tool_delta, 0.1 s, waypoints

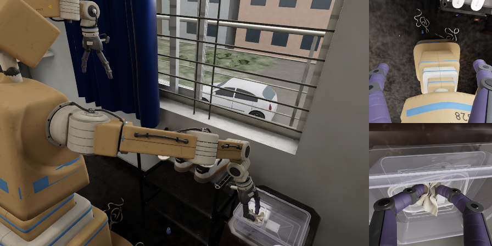R 297 749 633, 38 92 -11, 61 -16 78, 18, tips 0 -17 146, 0 17 146. L -359 306 967, 0 100 0, 88 0 -47, 126, tips 0 75 146, 0 -74 147. Base. Camera 1268, 2 48 87, 100 -3 0

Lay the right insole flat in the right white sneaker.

R497507446500500500498t500500500i500500500 L500500501500500500500 B500500500
